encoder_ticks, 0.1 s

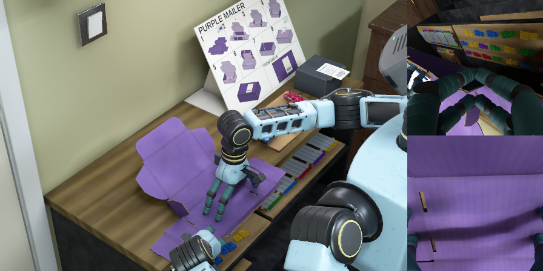R joints 64 9 -75 83 63 -96 -26, 456 20 807, 0 0 -100, -7 100 0, 112, tips 18 -78 124, 19 78 123, -19 79 124, -19 -78 123. L joints -29 48 11 134 75 -57 -77, 380 195 828, 41 -63 -66, 25 77 -58, 0, tips 19 6 131, 19 -7 130, -19 -6 130, -19 7 131. Torso joints 632. Base. Camera -275 907 1879, 54 -58 -61, -73 -69 1
2778,2154,1195,2987,2767,954,1753,112,18,-78,124,19,78,123,-19,79,124,-19,-78,123,1713,2595,2170,3569,2903,1400,1167,0,19,6,131,19,-7,130,-19,-6,130,-19,7,131,632,0,0,2048

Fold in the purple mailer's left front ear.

2773,2153,1189,2978,2763,962,1748,112,18,-77,125,19,76,124,-19,77,125,-19,-77,125,1815,2616,2112,3547,2892,1385,1217,0,19,4,129,19,-4,128,-19,-3,129,-19,3,129,631,0,0,2048
